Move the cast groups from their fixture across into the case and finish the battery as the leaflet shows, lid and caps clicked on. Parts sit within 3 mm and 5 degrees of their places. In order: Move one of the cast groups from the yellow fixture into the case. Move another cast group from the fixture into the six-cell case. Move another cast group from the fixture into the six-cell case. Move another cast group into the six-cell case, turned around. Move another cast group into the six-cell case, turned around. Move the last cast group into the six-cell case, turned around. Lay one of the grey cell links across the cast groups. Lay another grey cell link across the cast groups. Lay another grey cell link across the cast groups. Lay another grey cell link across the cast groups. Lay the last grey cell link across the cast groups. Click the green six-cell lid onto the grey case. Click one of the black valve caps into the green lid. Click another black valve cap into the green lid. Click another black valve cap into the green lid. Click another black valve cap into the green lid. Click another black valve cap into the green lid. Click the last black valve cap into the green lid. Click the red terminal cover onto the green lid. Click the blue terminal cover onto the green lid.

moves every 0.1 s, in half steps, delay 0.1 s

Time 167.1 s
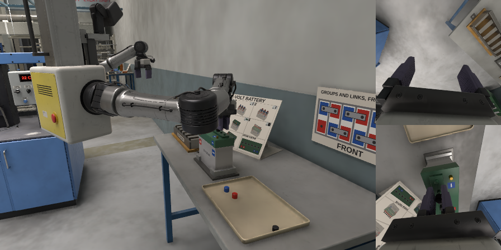C516 R537571487500600500405500468016e510535410 L433529637500600500574500432094e360518635

R500502500
hold
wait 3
R500506500
R500514500
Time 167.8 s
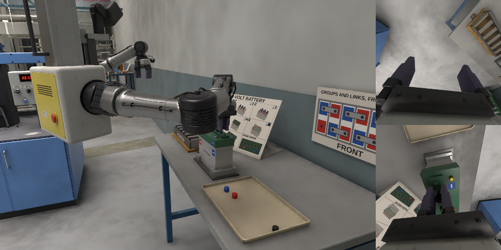C516 R537571487500600500405500468016e511535410 L433529637500600500574500432094e360518635

R500518500
R500518500
R500518500
R500518500
